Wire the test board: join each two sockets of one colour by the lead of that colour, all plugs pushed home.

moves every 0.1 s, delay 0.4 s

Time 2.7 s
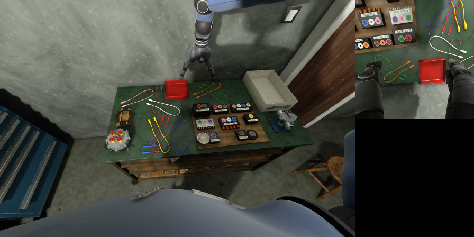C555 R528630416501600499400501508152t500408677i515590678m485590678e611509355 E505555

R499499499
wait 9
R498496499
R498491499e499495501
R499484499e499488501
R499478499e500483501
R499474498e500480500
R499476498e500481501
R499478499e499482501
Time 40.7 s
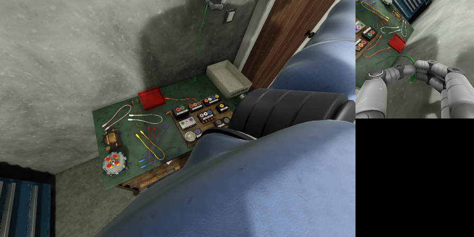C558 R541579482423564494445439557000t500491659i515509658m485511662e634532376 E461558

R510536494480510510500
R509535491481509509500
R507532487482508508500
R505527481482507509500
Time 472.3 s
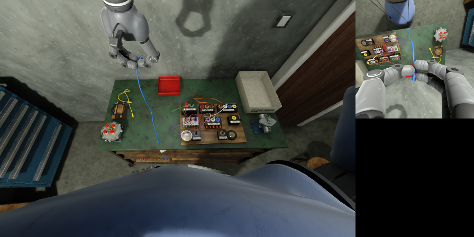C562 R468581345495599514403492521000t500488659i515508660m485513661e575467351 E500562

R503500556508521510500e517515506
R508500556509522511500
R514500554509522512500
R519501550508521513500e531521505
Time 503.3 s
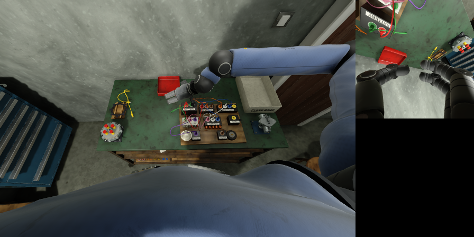C562 R493658368455581536424486437022t500477659i515521661m485521660e640577349 E500562

R456498503507463482500
R455498504506462482500
R453499504506462483500
R452501504505462485500
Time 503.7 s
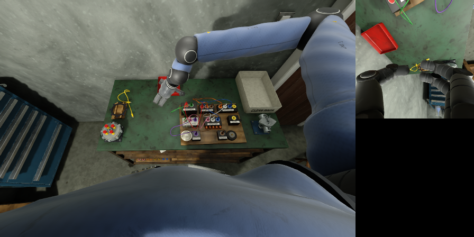C562 R474658370464589528466516407022t500477659i515521661m485521660e610566368 E500562

R454504504503462486500
R455510504502461487500e438488503
R456517503502461489500e438492500
R460526503501462490500
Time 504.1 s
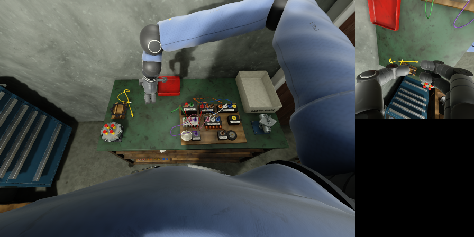C562 R458657371474594521521526406022t500477659i515521661m485521660e579554377 E500562

R465534503500463491500
R472540503500464492500
R478544502499465493500e458524491
R483549501498466494500e462529490
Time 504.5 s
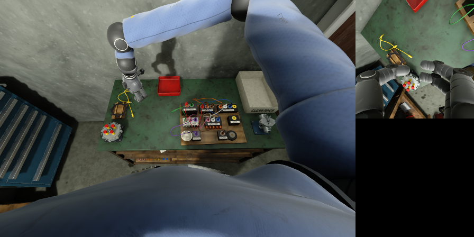C562 R436663373486598511580518442022t500477659i515521661m485521660e551549378 E500562

R485553501498468495500
R486554500499471497500
R487549500500475500500
R490542500501484501500
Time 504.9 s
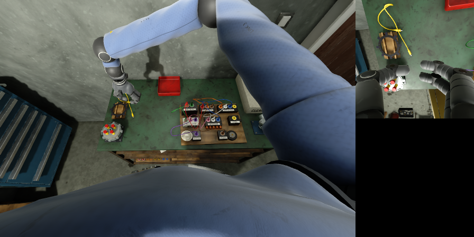C562 R425678375495600504599506487022t500477659i515521661m485521660e528555375 E500562

R493531500e490527493
R497517499e497522496
Re501511499
R501498500501500500500
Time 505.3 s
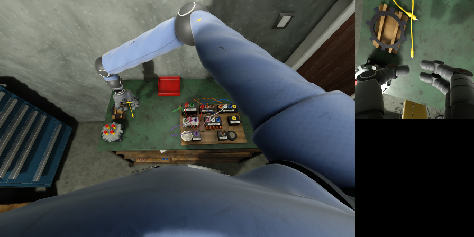C562 R417705375501600499592500538022t500477659i515521661m485521660e512567369 E500562

hold
hold
hold
hold
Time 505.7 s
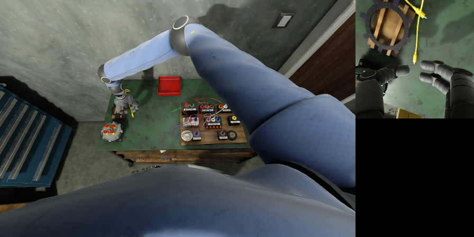C562 R415713375500600500591500542022t500477659i515521661m485521660e509573367 E500562

hold
R501499499
hold
R501499499
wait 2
R501509499500502500500e503518498
